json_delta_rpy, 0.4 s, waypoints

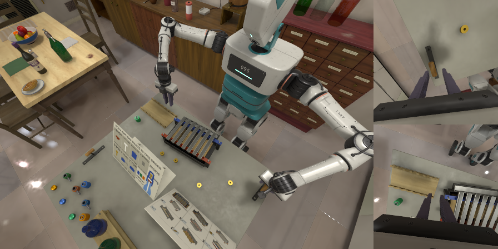R 442 -285 202, 5 2 -100, -24 97 1, 27. L 386 431 99, -20 1 -98, -10 -99 1, 43. Base. Camera 755 276 986, -31 -40 -86, -73 68 -5

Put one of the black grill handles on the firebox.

{"right": {"position": {"x": -0.1, "y": 0.1, "z": 0.1}}, "left": {"position": {"x": -3.9, "y": 12.1, "z": -8.1}, "rotation": {"roll": 0.9, "pitch": 0.6, "yaw": 5.7}}}
